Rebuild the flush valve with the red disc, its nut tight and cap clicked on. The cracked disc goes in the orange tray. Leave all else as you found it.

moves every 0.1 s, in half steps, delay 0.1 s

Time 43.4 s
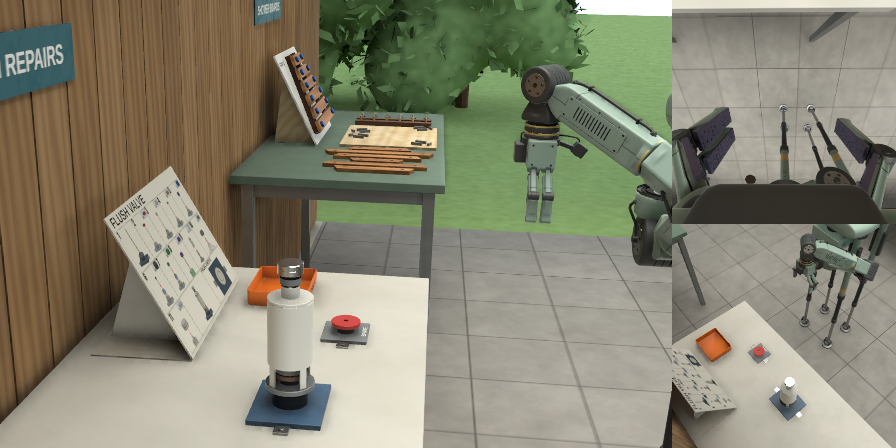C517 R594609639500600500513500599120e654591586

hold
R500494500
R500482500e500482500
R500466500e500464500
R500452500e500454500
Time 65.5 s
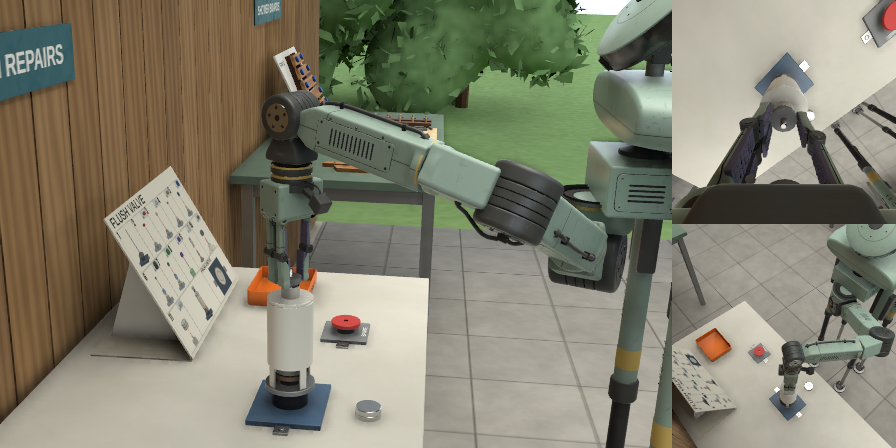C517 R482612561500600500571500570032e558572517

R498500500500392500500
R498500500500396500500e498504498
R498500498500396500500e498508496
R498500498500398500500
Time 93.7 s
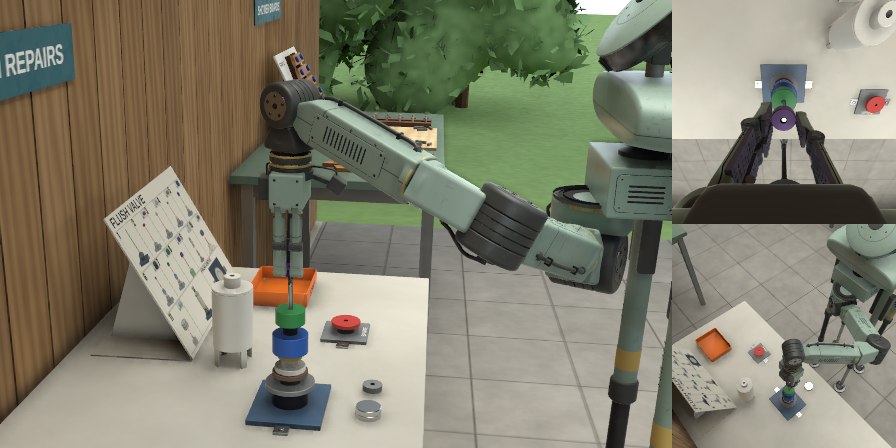C517 R482606561500600501512499599030e553578517

R520494550
R528526567e494500505
R531548575e492508503
R531564575
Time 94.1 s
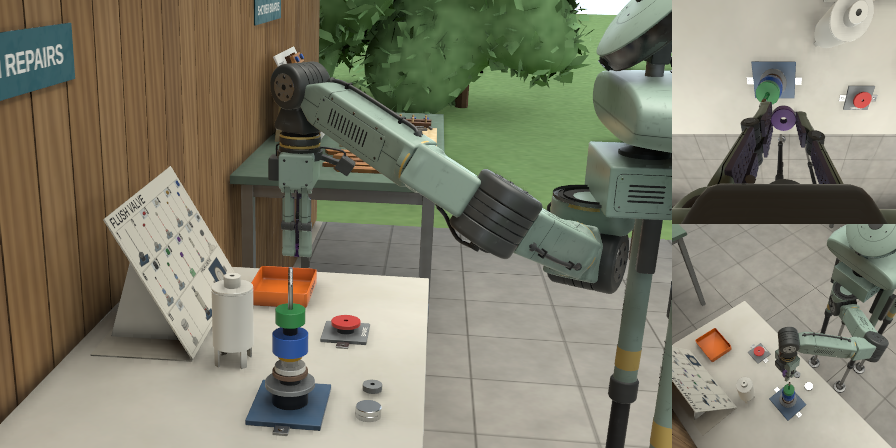C517 R486604571500600500512500599030e552576519

R528574569
R525580562
R522582554e482528502
R521588548e484528502
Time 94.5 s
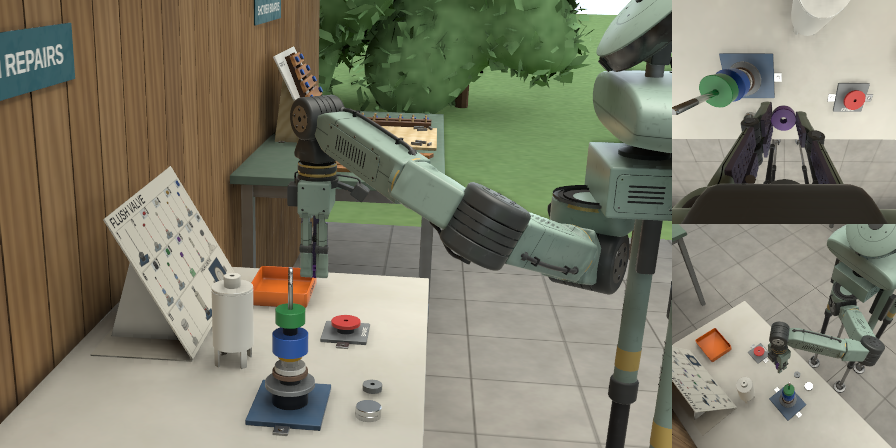C517 R492619587500600500512500599030e548581520

R519594544e482534502
R514596537e480542502
R511598529e482542502
R511598523e484544502
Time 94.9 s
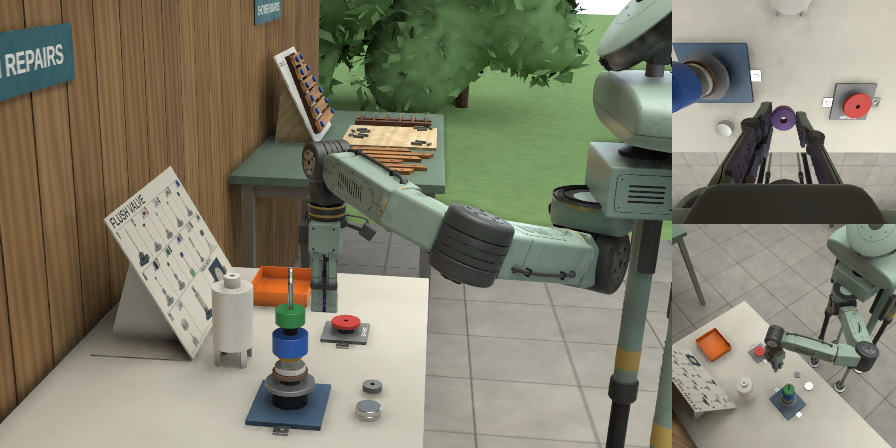C517 R496640596500600500512500599030e544588520

R508596515e486546502
R505582508e492538499
R502562504
R500540502
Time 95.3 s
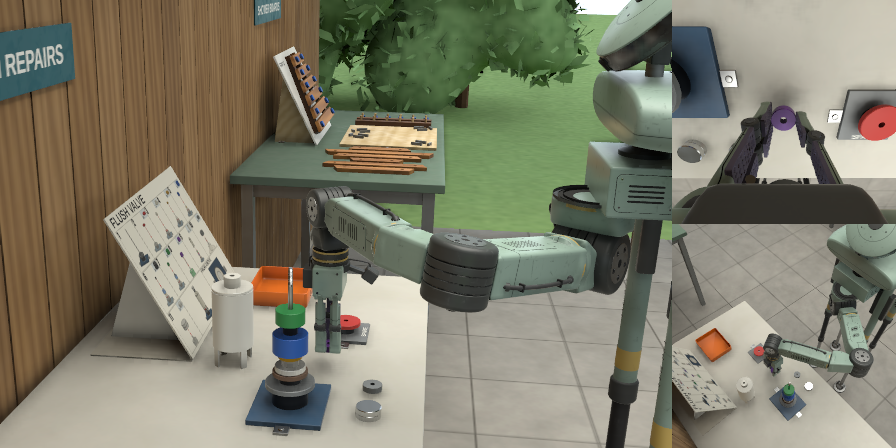C517 R498660600500600500512500599030e541598520

R500524500500500500520
R500514500
hold
hold
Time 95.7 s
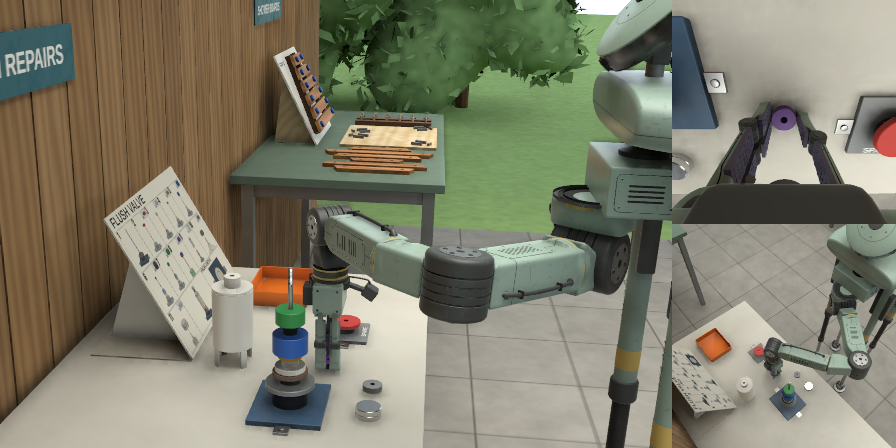C517 R498667600500600500512499599037e541601520

hold
hold
R518492496
R535480488
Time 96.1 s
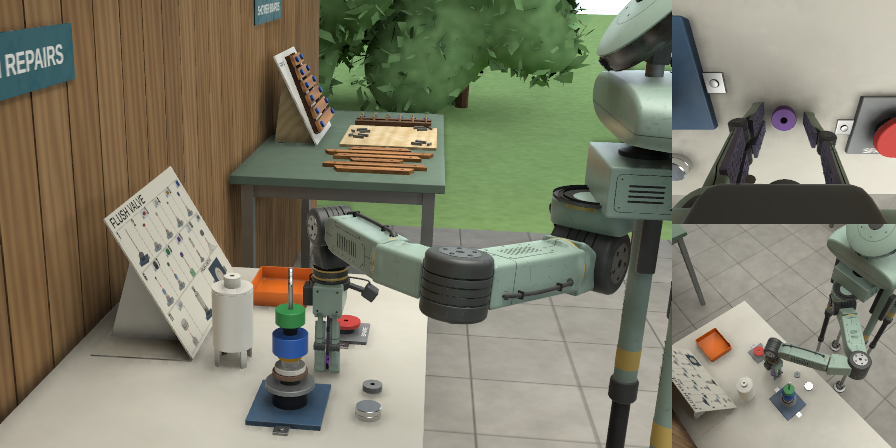C517 R498667600500600501512499599050e541601520

R542456475
R538434466500500500516e543462471
R525420457e547458471
R511414451e545462475
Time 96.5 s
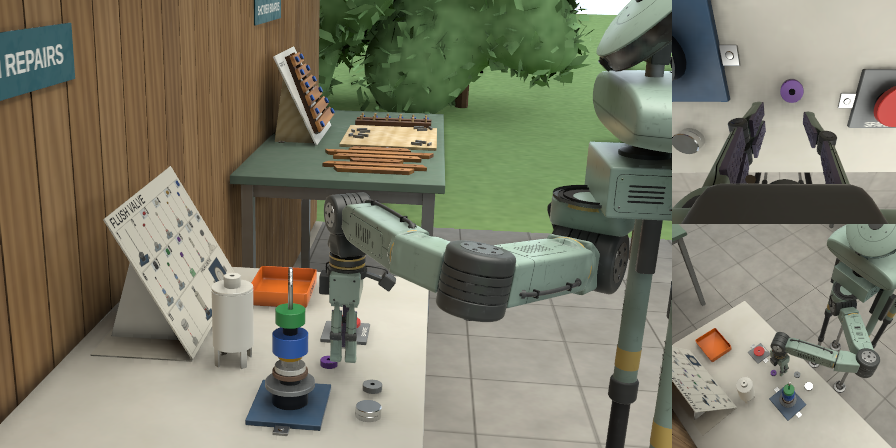C517 R506658595500600501512500599051e548597515

R496414446e540464481
R486416447
R478416446
R470422447
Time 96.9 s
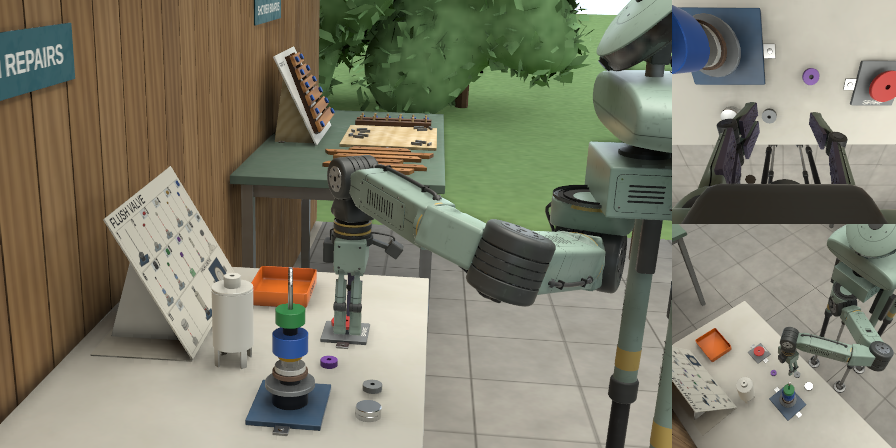C517 R506639584500600501512499599066e557589510

R461424442
R455432443e505472508
R447448443e497476510
R442466446
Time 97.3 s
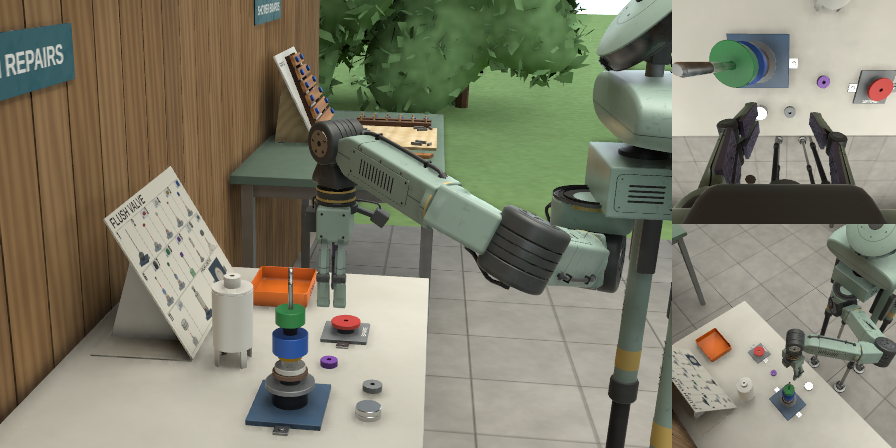C517 R498623572500600501512499599066e560584510

R441500454
R448530468
R460542484
R475542495
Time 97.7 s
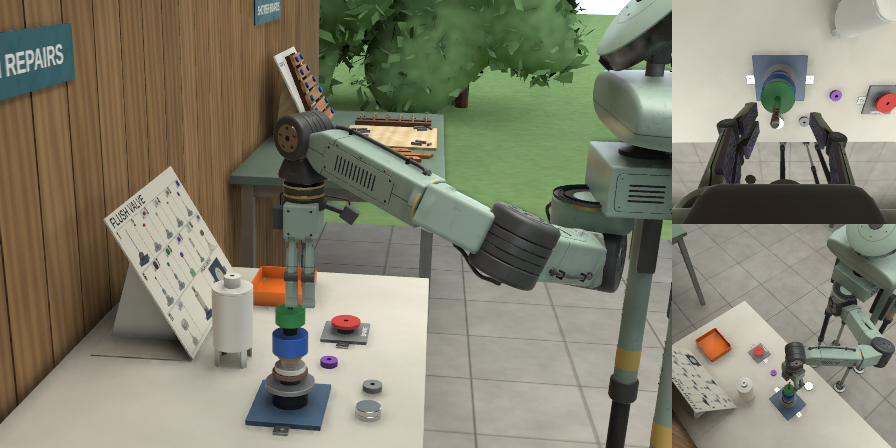C517 R486621562501600501512499599066e557585511

R486532498
R492522499498500502470e498504500
R496512500e502498500
hold
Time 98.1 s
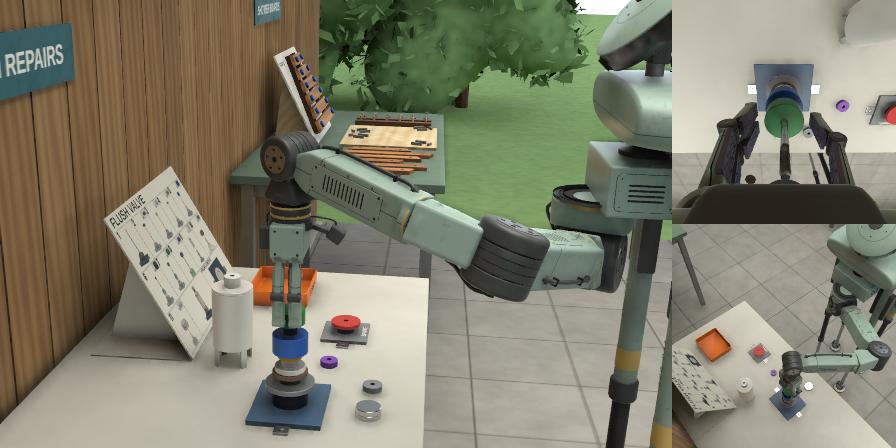C517 R482628561500600500512500599065e555588512

R500502500
hold
hold
hold
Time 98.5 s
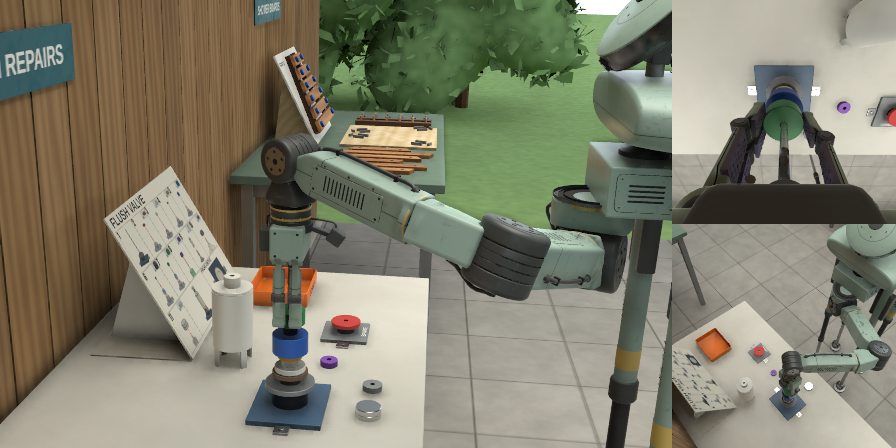C517 R482629561500600500512500599046e555588512

hold
R500480500
R500456500
R500432500
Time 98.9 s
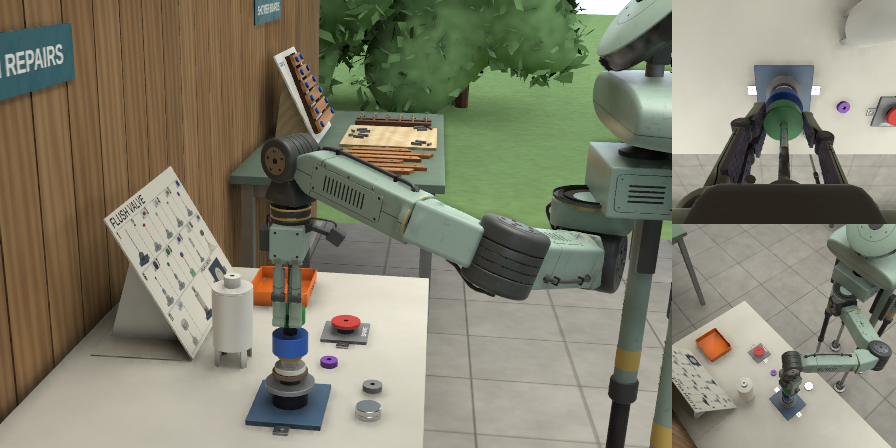C517 R482627561500600500512500599046e555588512

R500420500e498458518
R500416500e500454520
R502420502e496458523
R507434507e498466518
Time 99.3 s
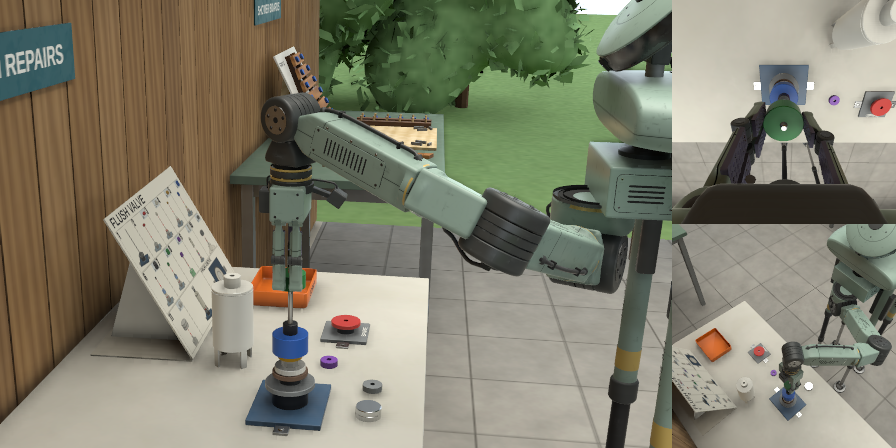C517 R482611561500600500512500599046e554580515

R516456516e503474512
R538486536
R558512554
R565534561
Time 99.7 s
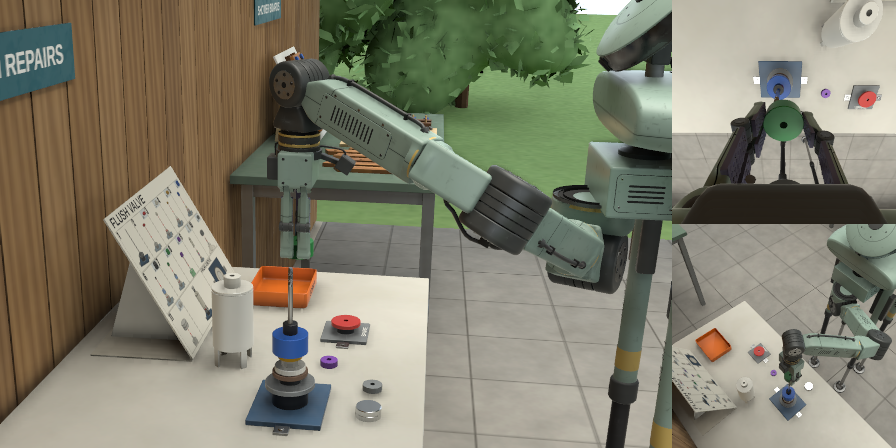C517 R486601566499600500512500599046e555574517

R567550563e512510485
R563562561e509514487
R561570558e505518487
R554574552e499522490
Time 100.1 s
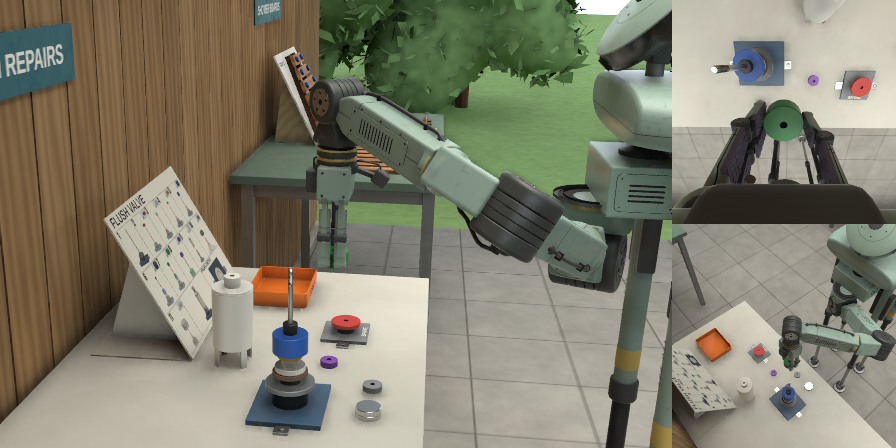C517 R501611579499600499512501599046e558576514

R552578549e495524492
R547586545502500498500e491528493
R541588540e487528495
R536592532e486532498
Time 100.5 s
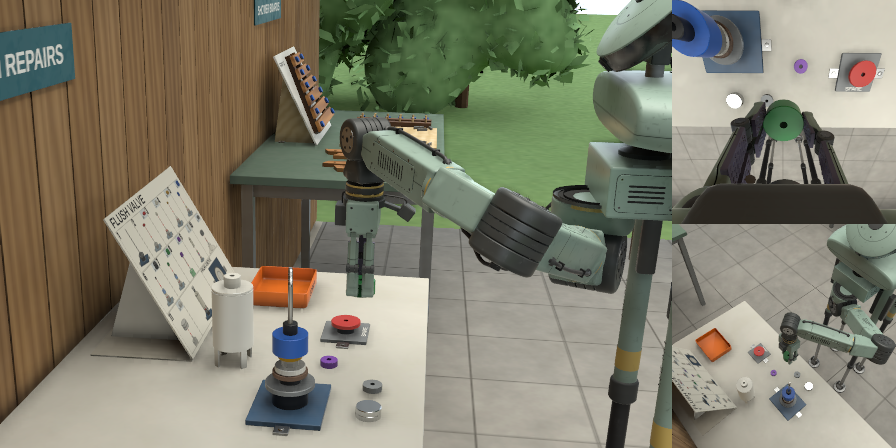C517 R512629590500600499512501599046e557581513

R531598529e484536498
R523598522e482540498
R516596516e482542498
R509582509e488534497
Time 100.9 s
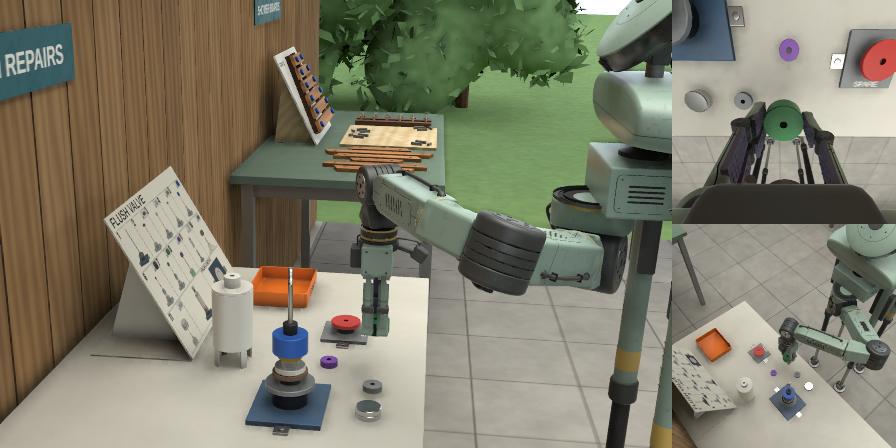C517 R519650596500600500512500599046e553588513

R504564504
R502542500
R502528500500500500520
R500514500
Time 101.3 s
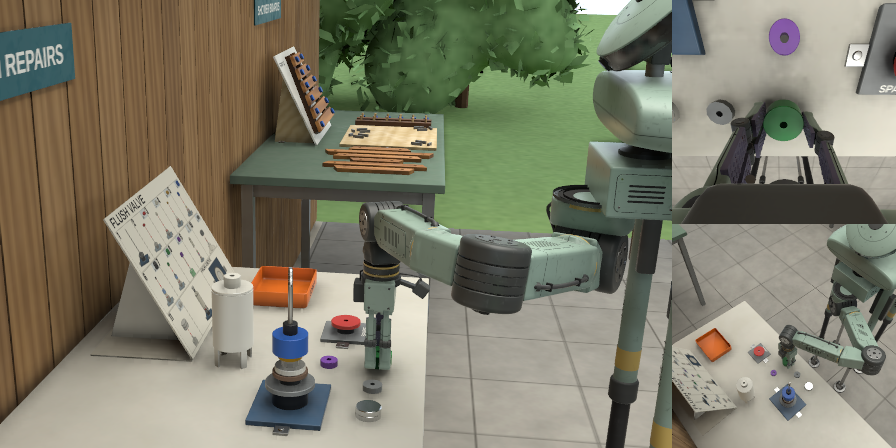C517 R520664597500600500512500599046e551595513

R500506500
hold
hold
hold
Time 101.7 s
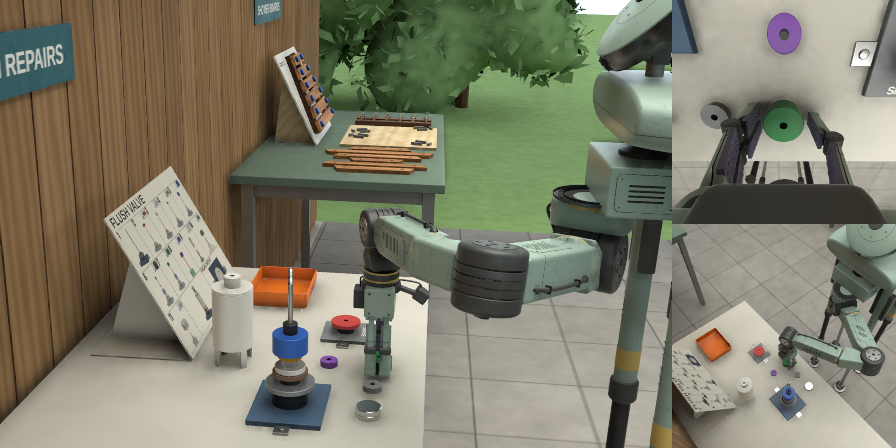C517 R520667597500600500512500599065e550596513

hold
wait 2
R498478498500500504500
R497452492501500508476
R493430477501500512500e540464481
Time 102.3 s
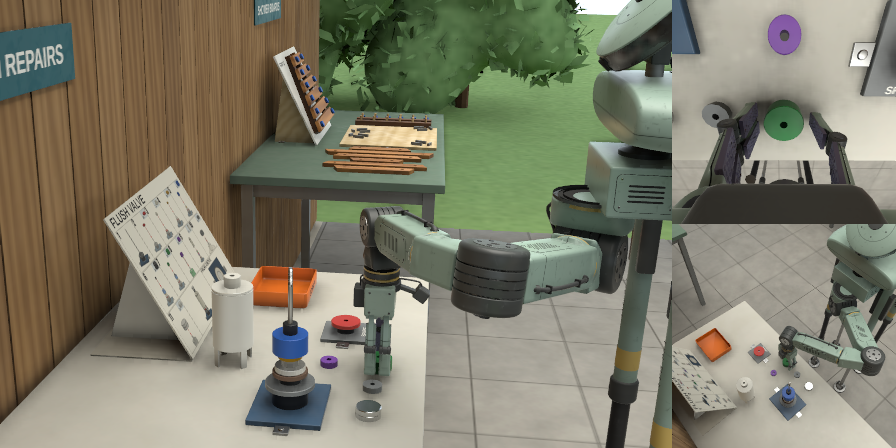C517 R520665597499600500512500599066e551595512

R486416461502500516500e559462471
R478412444502500520500e573474466
R470422433502500520500e578490461
R459432424502500522500e580500463
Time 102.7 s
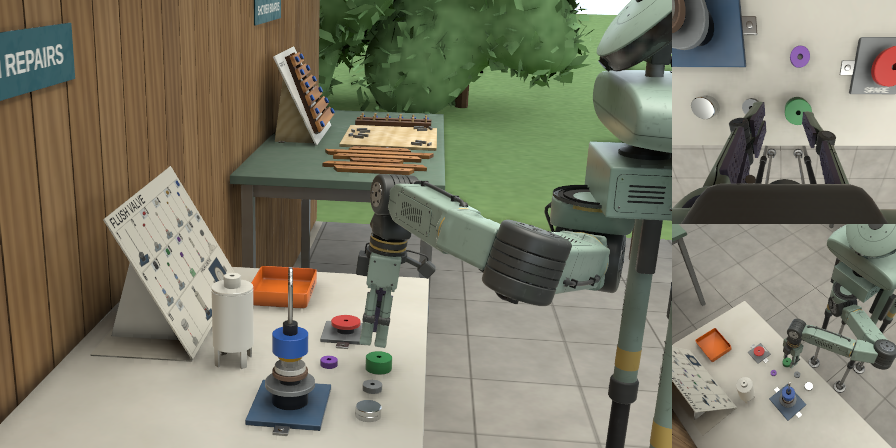C517 R517647589487599502512500599044e563588506

R451444423503500524500e573510468
R441452422503500524500e561518473
R433460425502500522500
R420474434502498522500
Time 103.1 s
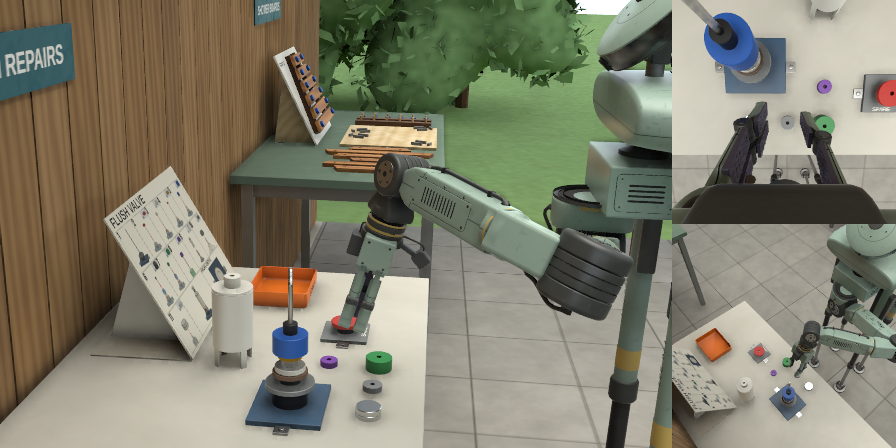C517 R507634573470595504512500599042e579590499

R416488451502498520500
R426500470500500514500e486512502
R442506486499500510500e480508504
R460506498e482504504
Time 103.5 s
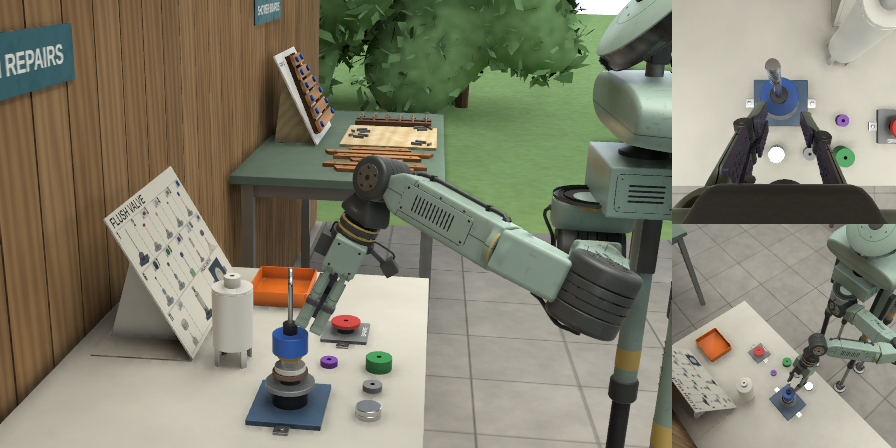C517 R490631561458591505512499599042e580595498

R474506503500500504470
hold
R496502500
hold
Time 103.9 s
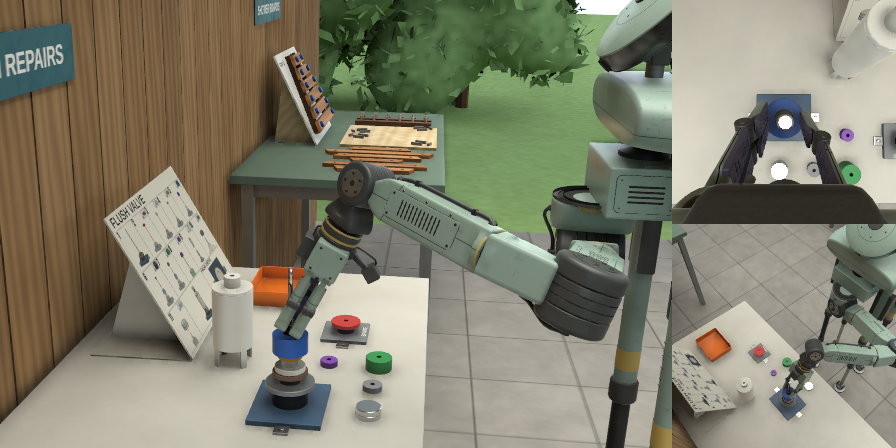C517 R484632561456589506512500599038e577596499

hold
hold
hold
hold
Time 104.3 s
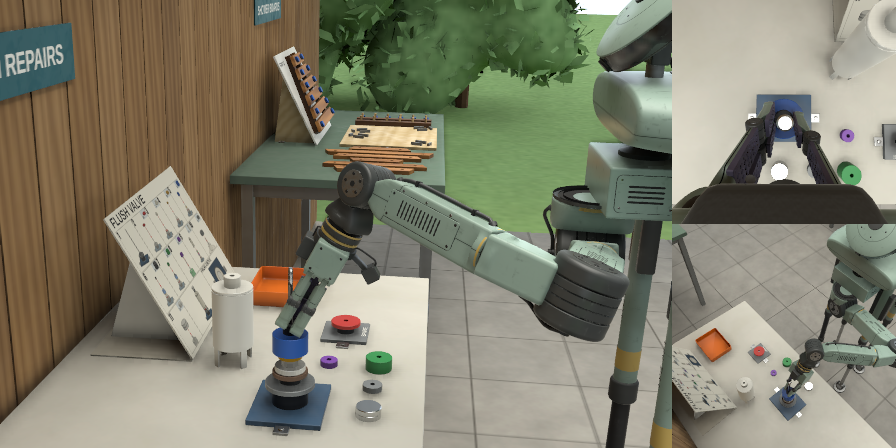C517 R483632561455589505512500599022e577596499

R500480500
R500456500
R500436500
R500426500e497460510
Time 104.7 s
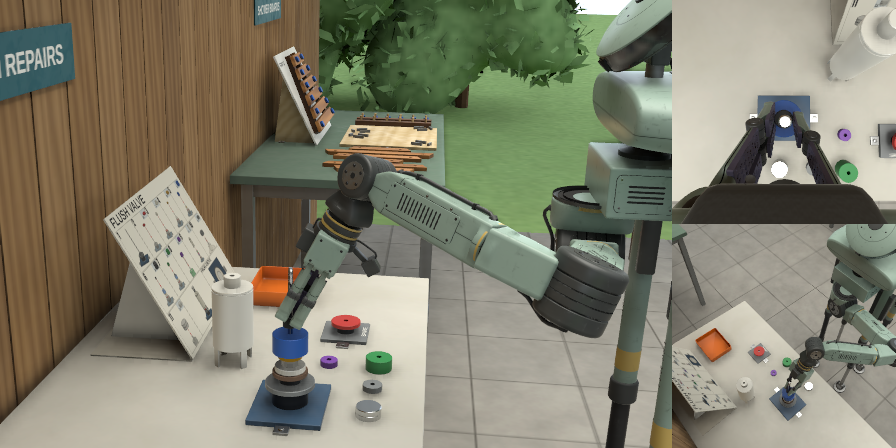C517 R484627561455589506512500599022e576594499

R500420500e497454512
R500418500e494456515
R500422502e494462515
R501432506e492466515
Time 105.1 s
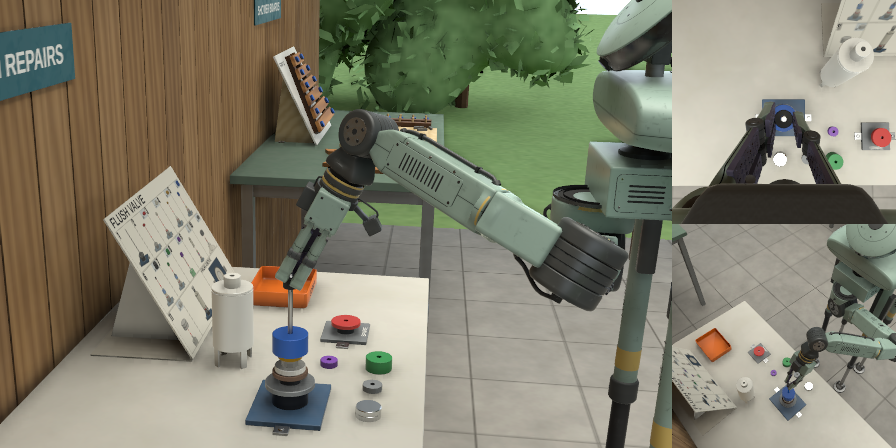C517 R484610561455589506512500599022e575585502

R498454522e486470516
R497484543
R495518563
R495546577
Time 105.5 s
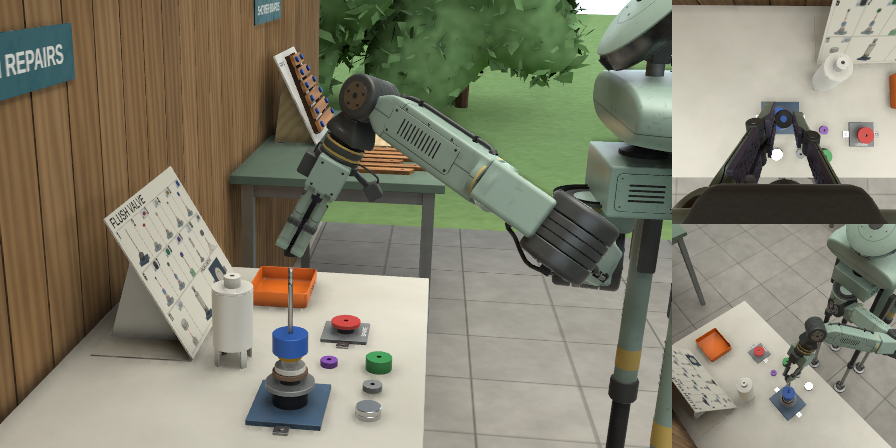C517 R483600566455589505512500599022e572579505

R495564579500500502500e462502518
R498574571e466506516
R499580563e465514514
R498586557e463520514
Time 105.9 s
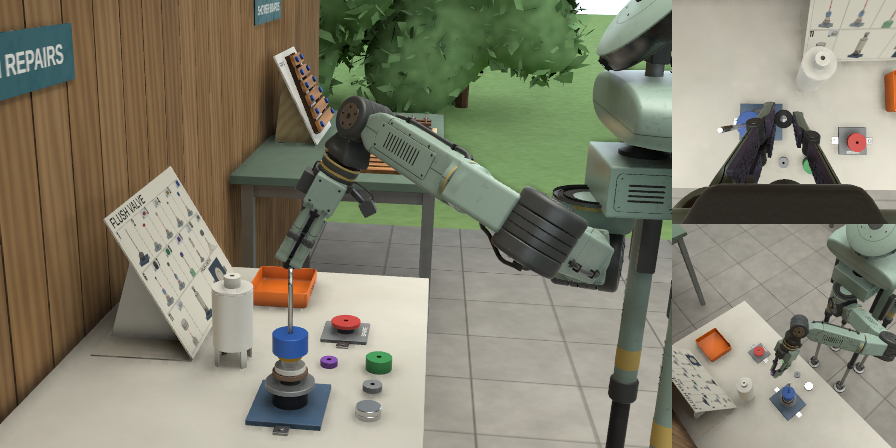C517 R482613583455589505511500599022e563579510

R497590549e463524514
R499592542e465528512
R500594536e467534510
R499600530e469538510
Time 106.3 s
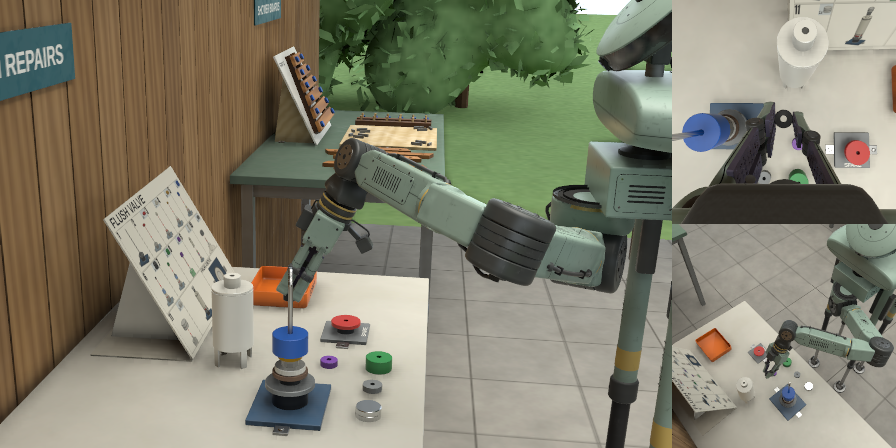C517 R482632594455589505511500599022e555584513

R498600522e473542507
R500598516e476546505
R501580508e484540502
R502562504e490530501
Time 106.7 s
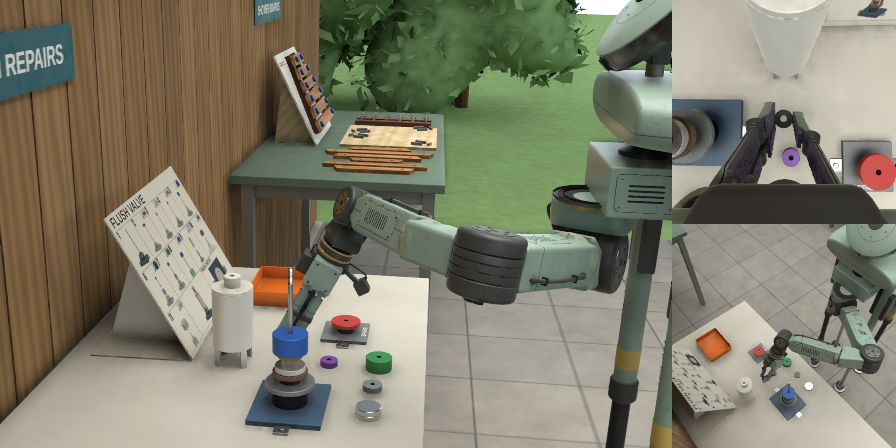C517 R481654599455589505512500599022e549593515

R500542500
R500524498500500500520
R500512498
R500506500
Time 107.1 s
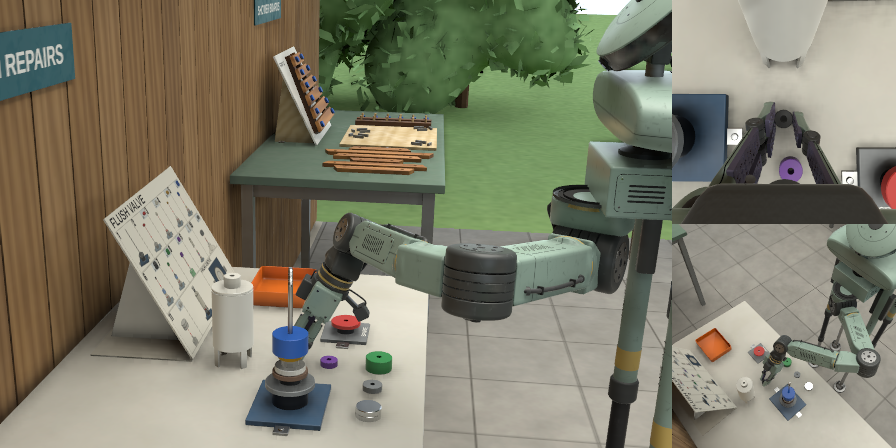C517 R482664599455589505512500599023e547598515

R500502500
hold
hold
hold
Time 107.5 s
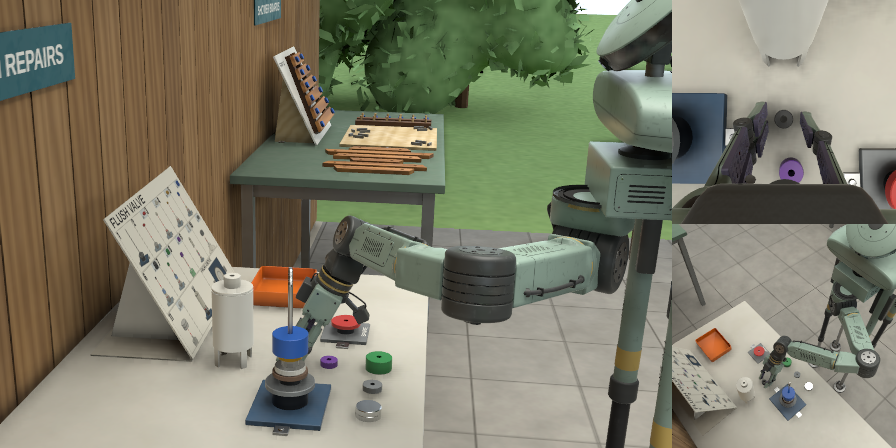C517 R482665599455589505512500599042e547599515

hold
R518494496
R537484490500500500534
R554468478e543474473
R561454465
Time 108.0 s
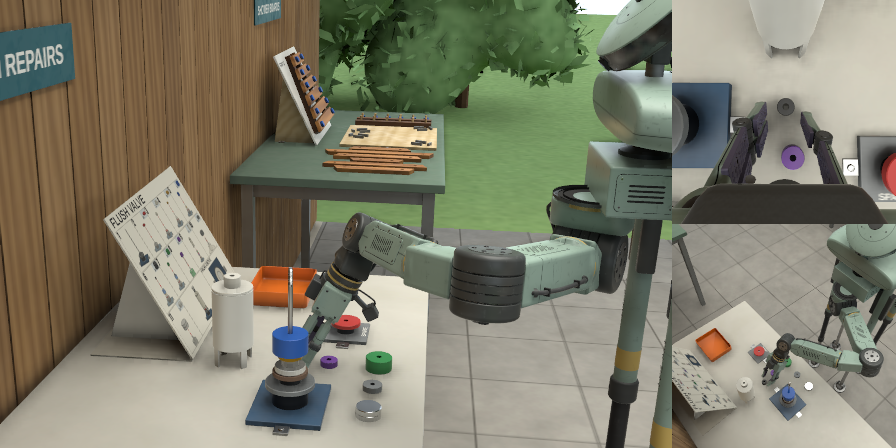C517 R487662598455589505512500599046e550598513

R555442454
R546436445
R533434438
R521434433e583482471
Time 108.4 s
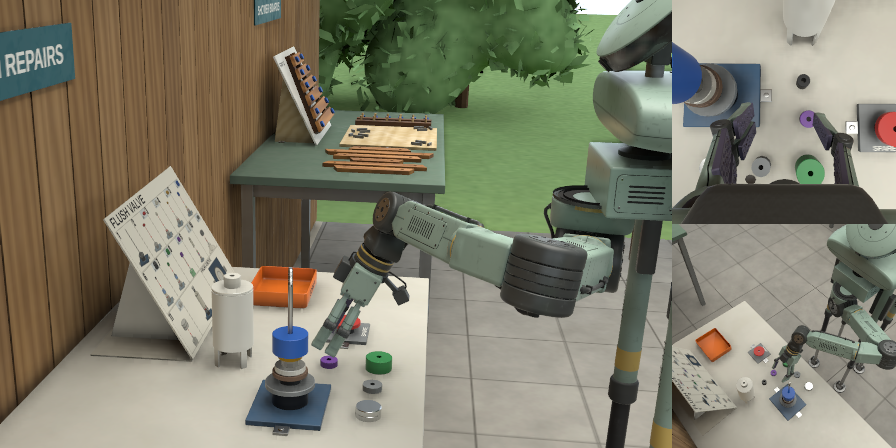C517 R499649587454589505512500599076e566592504

R508434429e580486475
R496438428e566492483
R476450426e547502487
R460466432e521506494
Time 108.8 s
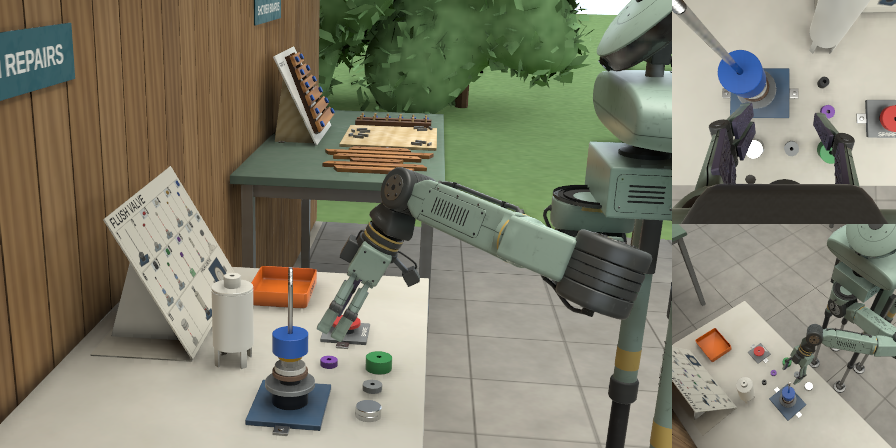C517 R500635572455589505512500599076e583589499

R446494448e496510498
R438518465
R446528484
R459528494
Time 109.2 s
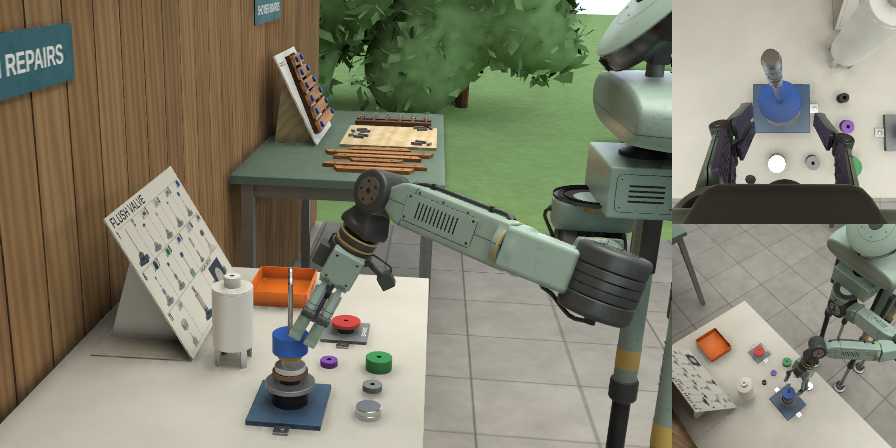C517 R488635561455589506512500599076e583591498

R476522501
R486516502500500500470
R492508501
R496504500
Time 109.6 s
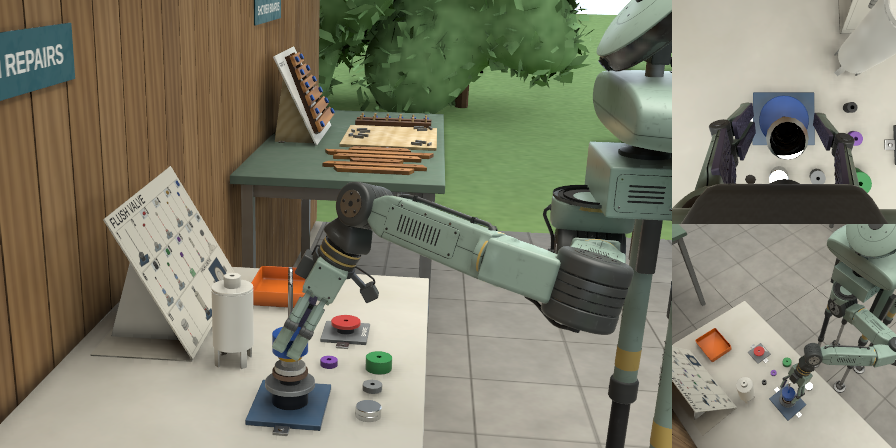C517 R483640561455589506512500599074e578594499

hold
hold
hold
hold
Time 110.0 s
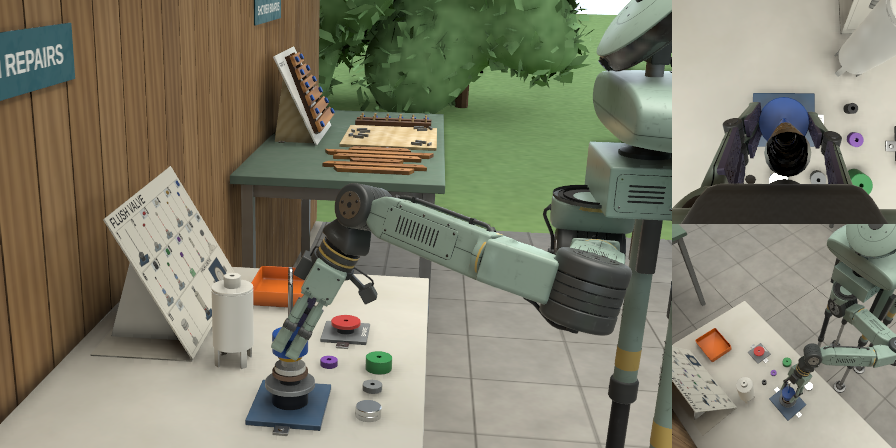C517 R483640561455589506512500599057e578594499

hold
R500478500
R500454500e503472506
R500434500e503462508
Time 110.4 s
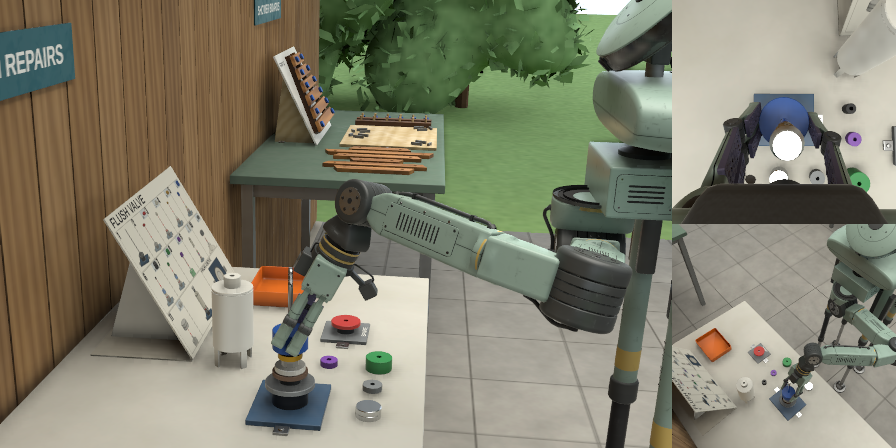C517 R483637561455589506512500599057e578594499

R502424500e499464510
R500418500e499464510
R500416500e497464512
R500416500e499464512
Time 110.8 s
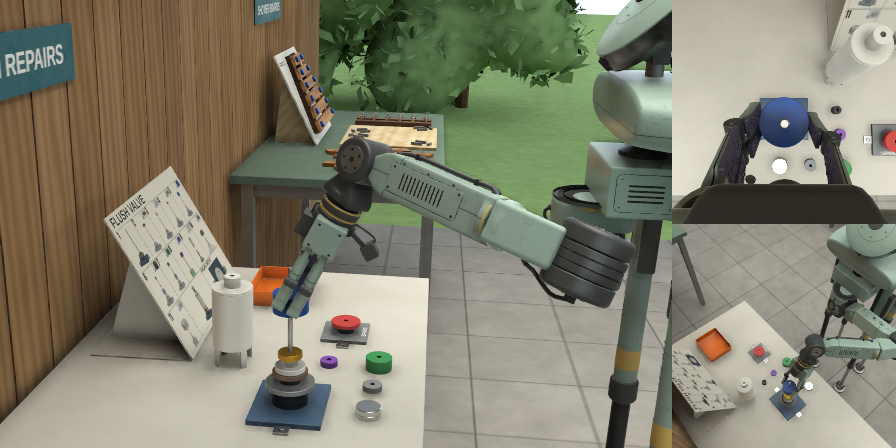C517 R483620561455589506512500599057e578586501

R500418500e496464515
R498420504e487474513
R499432510e471494513
R496458533e464496516
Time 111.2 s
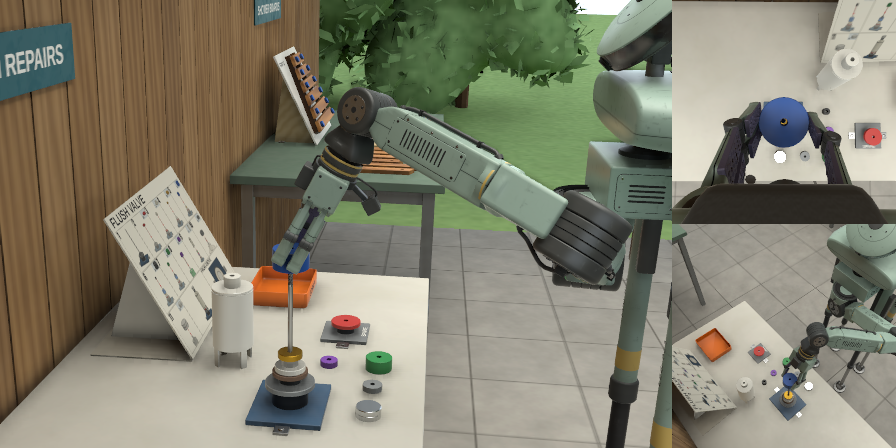C517 R483602562455589506512500599057e577579504

R494486559e462486522
R493514579e446500524
R492538591e432520526
R490554592
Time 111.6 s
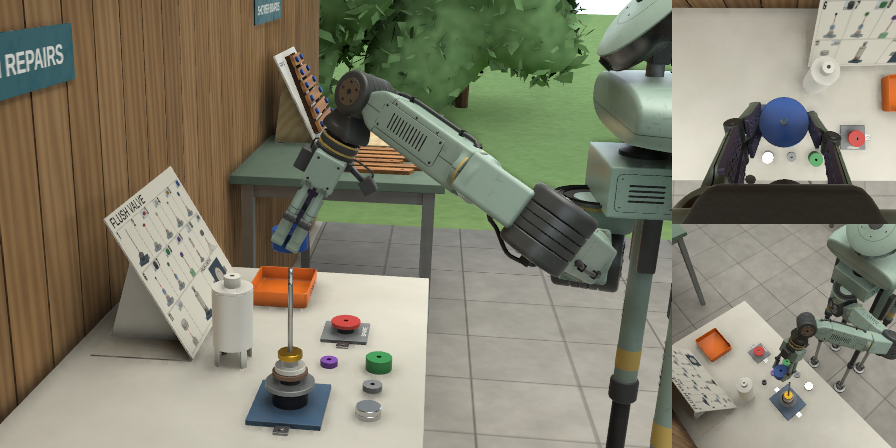C517 R482601576455589505512500599057e567578508

R492558587
R495560583
R495568581e451506534
R493574577e452508536
